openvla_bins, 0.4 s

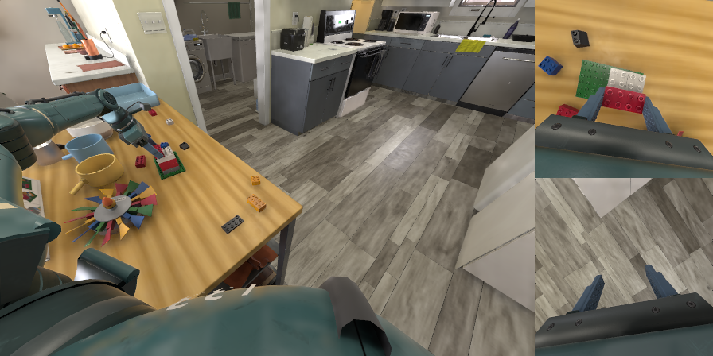R 812 212 291, 32 60 73, 35 64 -68, 73. L -417 -104 687, 29 54 79, 56 57 -60, 63. Base. Head 20 44. Camera 1299, 0 -72 -69

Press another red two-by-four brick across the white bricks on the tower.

128 128 128 128 128 128 169 129 133 133 129 130 126 122 128 128 128 128 128
